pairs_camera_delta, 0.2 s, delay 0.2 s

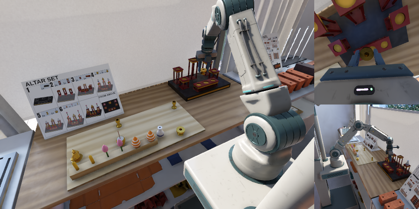R 295 -225 989, 4 71 70, 99 -10 4, 41. Base. Camera 587, -6 -80 -60

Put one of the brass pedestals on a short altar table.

position x=+77 y=-55 z=+50 rotation rx=+0.2 ry=+0.0 rz=+0.0 grip=-4 | base forward=+0 left=+0 turn_left=+0.0
